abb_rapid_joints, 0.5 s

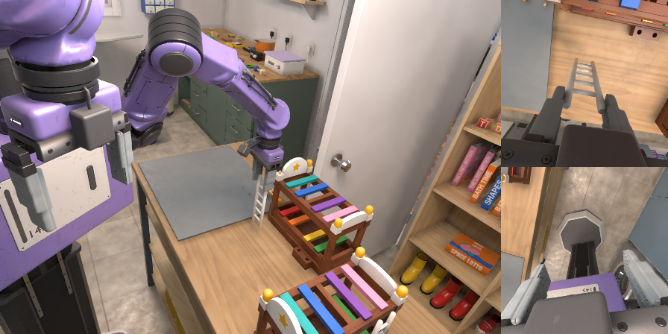R joints 153 31 75 97 97 130 -162, 348 -91 544, 0 0 -100, 0 -100 0, 94. L joints 147 -15 -50 127 62 -59 1, 334 452 245, 0 1 -100, 87 -49 0, 49. Torso joints 806. Base. Camera 644 -273 793, -37 76 -54, 87 49 10
T_ROB_R: MoveAbsJ [152.6,31.3,75.1,96.9,97.3,130.3,-162.0], vmax, fine, tool0;
T_ROB_R: g_MoveTo 94.0;
T_ROB_L: MoveAbsJ [146.7,-14.7,-50.0,126.7,61.8,-58.6,1.3], vmax, fine, tool0;
T_ROB_L: g_MoveTo 48.5;
Set_torso [806.0];
Set_base [0.0,0.0,0.0];

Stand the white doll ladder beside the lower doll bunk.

T_ROB_R: MoveAbsJ [152.6,31.3,75.1,96.8,97.4,130.3,-162.1], vmax, fine, tool0;
T_ROB_L: MoveAbsJ [135.7,-7.7,-43.0,99.4,59.5,-65.6,22.6], vmax, fine, tool0;
T_ROB_L: g_MoveTo 39.9;
Set_base [-0.1,0.0,0.0];
